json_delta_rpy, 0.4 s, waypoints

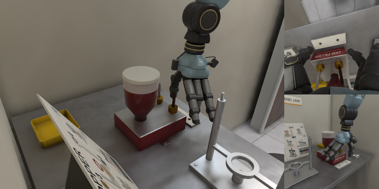R 652 -38 868, 9 4 -99, -16 99 3, 111, tips 0 -71 176, 30 123 158, 0 63 178, -30 124 157. Camera 911 572 1268, -16 -85 -50, -98 18 1

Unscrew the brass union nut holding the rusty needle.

{"arm": {"position": {"x": 9.0, "y": 16.4, "z": 13.9}, "rotation": {"roll": 0.9, "pitch": -3.9, "yaw": -13.0}, "grip": 0.54, "thumb": {"thumb_x": 0.0, "thumb_y": 12.9, "thumb_z": 0.1}, "index": {"index_x": 0.0, "index_y": 1.6, "index_z": -0.8}, "middle": {"middle_x": 0.0, "middle_y": -18.8, "middle_z": -0.1}, "ring": {"ring_x": 0.0, "ring_y": -0.6, "ring_z": 0.7}}}
